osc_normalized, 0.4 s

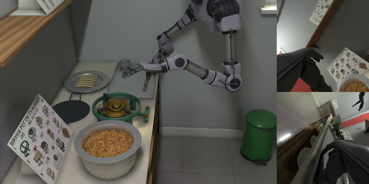R 240 -500 21, 48 -13 -87, 36 93 5, 40, tips 13 9 124, 24 85 126, 5 43 70, -11 40 62, -27 38 56. L 497 322 400, 65 17 -74, -76 20 -62, 96, tips 15 12 123, 26 -105 124, 5 -106 125, -16 -106 122, -40 -102 103. Base. Camera 670 1632 1122, -12 -85 -51, -99 16 -4

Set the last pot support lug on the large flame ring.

[0.056, 0.064, 0.226, 0.057, 0.048, -0.001, 0.47, 0.003, 0.006, -0.006, 0.000, 0.000, 0.000, 0.000, 0.000, -0.018, 0.000, 0.006, -0.018, 0.000, 0.000, -0.010, 0.000, 0.000, 0.000, 0.000, 0.000, 0.000, -1.00, 0.000, 0.000, 0.000, 0.000, 0.000, 0.000, 0.000, 0.000, 0.000, 0.000, 0.000, 0.000, 0.000, 0.000, 0.000, 0.000, 0.000, 0.000]
